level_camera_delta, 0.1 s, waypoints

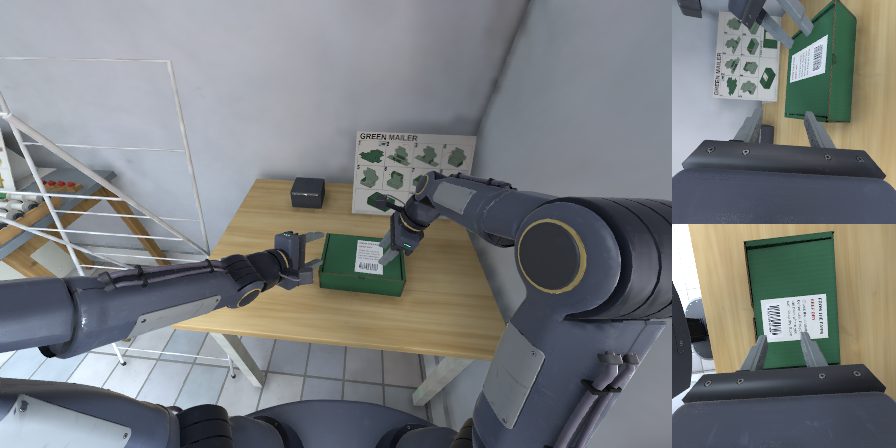R 128 501 422, -35 93 7, 14 -2 99, 47. L -45 453 391, 55 45 71, -7 87 -50, 59. Base. Camera 1430, 0 69 73, 100 0 0

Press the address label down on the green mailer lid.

R519482493498500502502 L500501500499501499500 B499500500
